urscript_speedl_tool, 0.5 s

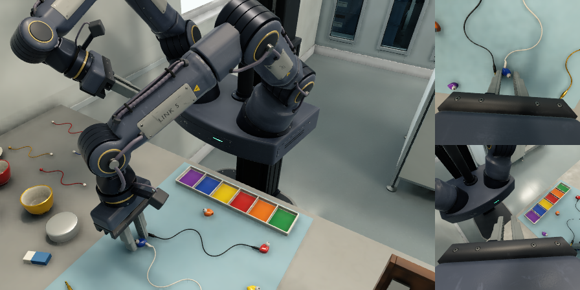R -182 385 685, 72 64 25, 32 0 -95, 14. L -158 563 423, 9 100 -1, -51 4 -86, 24. Camera 581, 0 61 79, 100 -1 0

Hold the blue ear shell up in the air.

speedl(in_tool([0.000, 0.000, 0.000, 0.00, 0.00, 0.00]), a=5) # right
rq_move(222) # right
speedl(in_tool([0.000, 0.008, 0.000, 0.01, 0.02, -0.04]), a=5) # left
rq_move(200) # left
